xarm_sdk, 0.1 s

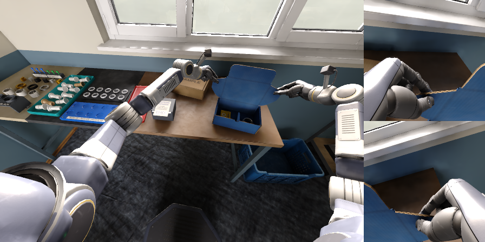R 693 -350 181, 30 71 -64, 92 -39 0, 0, tips 15 41 124, 16 53 125, 6 45 63, -10 43 56, -22 41 51. L 736 -62 182, 7 -76 -65, -100 -9 1, 0, tips 17 -42 124, 21 -54 125, 6 -45 63, -10 -42 56, -22 -42 51. Base. Head 10 50. Camera 111 12 578, 63 11 -77, 17 -99 0
right.set_servo_cartesian([692.8, -350.5, 181.0, -179.8, -50.3, 66.9])
right.set_gripper_position(0)
right.move_thumb(14.6, 40.6, 124.0)
right.move_index(16.5, 52.8, 125.2)
right.move_middle(6.2, 44.8, 62.8)
right.move_ring(-10.0, 43.3, 55.8)
right.move_little(-21.7, 41.5, 51.2)
left.set_servo_cartesian([735.9, -62.5, 181.6, 179.3, -49.7, -84.1])
left.set_gripper_position(0)
left.move_thumb(17.3, -42.3, 124.2)
left.move_index(21.0, -54.3, 125.4)
left.move_middle(6.3, -44.8, 62.8)
left.move_ring(-10.2, -42.0, 56.0)
left.move_little(-22.0, -41.9, 51.0)
base.move(0.0, 0.0, 0.0)
head.move(9.9, 50.1)

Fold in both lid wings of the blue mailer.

right.set_servo_cartesian([683.7, -347.5, 182.0, -179.7, -50.3, 56.8])
right.set_gripper_position(2)
right.move_thumb(16.8, 56.5, 117.4)
right.move_index(19.3, 37.0, 118.4)
right.move_middle(6.2, 44.2, 62.9)
right.move_ring(-10.2, 43.6, 55.6)
right.move_little(-21.1, 40.8, 51.3)
left.set_servo_cartesian([726.0, -63.3, 182.9, 179.3, -49.7, -74.6])
left.move_thumb(18.1, -58.0, 118.1)
left.move_index(19.7, -37.7, 118.1)
left.move_middle(6.3, -44.8, 62.7)
left.move_ring(-10.6, -42.3, 55.7)
left.move_little(-21.7, -42.0, 50.7)
head.move(9.8, 50.1)
